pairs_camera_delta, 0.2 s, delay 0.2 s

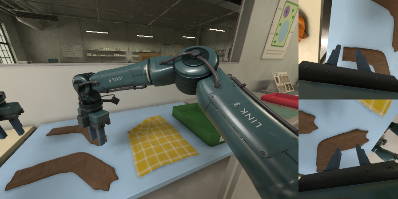R -192 147 406, -2 94 35, 84 20 -50, 41. L -536 132 426, -2 89 45, 92 -16 35, 41. Base. Head -23 19. Camera 1220, 0 -94 -33

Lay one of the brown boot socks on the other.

R: position x=+0 y=+0 z=+0 | L: position x=+0 y=+0 z=+0 rotation rx=+0.0 ry=+0.0 rz=+0.0 | base forward=+94 left=+52 turn_left=-5.8
